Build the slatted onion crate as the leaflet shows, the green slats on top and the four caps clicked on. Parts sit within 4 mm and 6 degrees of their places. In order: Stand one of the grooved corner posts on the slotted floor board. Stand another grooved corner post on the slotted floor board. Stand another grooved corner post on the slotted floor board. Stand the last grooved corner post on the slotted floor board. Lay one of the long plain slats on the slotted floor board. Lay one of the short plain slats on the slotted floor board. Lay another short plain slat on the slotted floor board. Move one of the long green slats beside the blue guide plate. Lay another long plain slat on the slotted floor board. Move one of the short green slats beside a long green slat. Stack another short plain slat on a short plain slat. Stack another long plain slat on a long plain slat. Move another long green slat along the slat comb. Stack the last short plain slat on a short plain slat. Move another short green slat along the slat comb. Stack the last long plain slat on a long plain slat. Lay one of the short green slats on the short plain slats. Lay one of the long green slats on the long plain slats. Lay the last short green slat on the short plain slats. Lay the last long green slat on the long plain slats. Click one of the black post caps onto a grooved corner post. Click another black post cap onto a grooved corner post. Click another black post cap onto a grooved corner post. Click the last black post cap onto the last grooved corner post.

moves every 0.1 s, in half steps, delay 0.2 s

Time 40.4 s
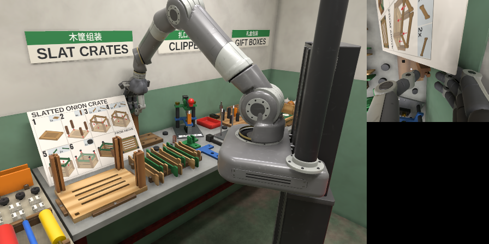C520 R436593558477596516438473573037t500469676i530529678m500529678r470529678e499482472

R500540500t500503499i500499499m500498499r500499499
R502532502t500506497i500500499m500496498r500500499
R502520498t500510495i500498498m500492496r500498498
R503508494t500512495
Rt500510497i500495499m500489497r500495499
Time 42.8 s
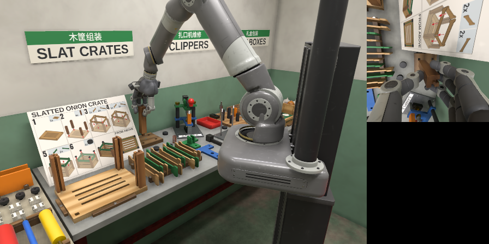C520 R453587539475595517438471573023t500480675i530513676m500526679r470513676e518464457

R496496376
R485500374
R478502375
R474502378
R467504379
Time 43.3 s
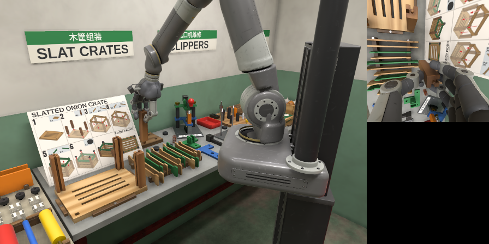C520 R454585504476596517438471573023t500480675i530512676m500526679r470512676e531457442

R461508380i500499500m500482495r500499500
R457510381
R453510383e477508456
R448512384
R448514386
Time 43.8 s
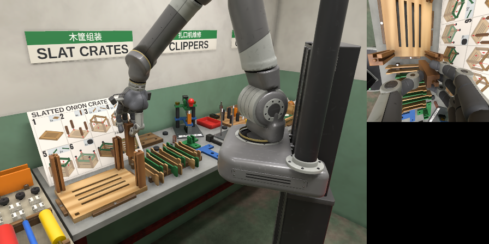C520 R444586471476596517438472573022t500480675i530511676m500526679r470511676e531457431

R448512388
R448512388
R446512388
R446512388
R449512390
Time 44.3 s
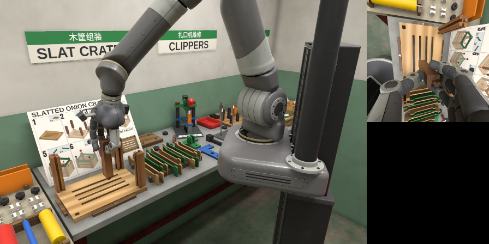C520 R429590439477596517438472573022t500480675i530511676m500525679r470511676e521463416

R454512399
R461512416t500510497m500482494
R474516447
R488520476
R497514493
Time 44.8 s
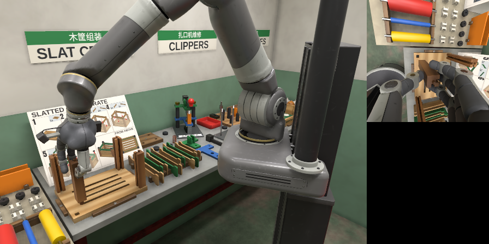C520 R417594412477596517438472573023t500479675i530511676m500525679r470511676e513471404

Rt500512496m500482494
hold
hold
R503500496
R508500491500498500500
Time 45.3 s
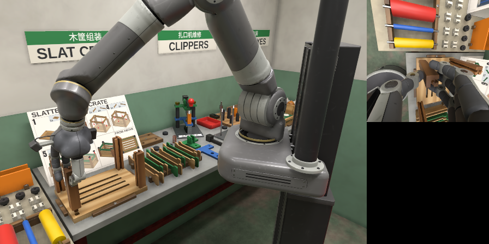C520 R416596410476596517438472573022t500479676i530511676m500525679r470511676e512472403

R505502493
R502504498
R500506502
R500506502
R500510502498500500500
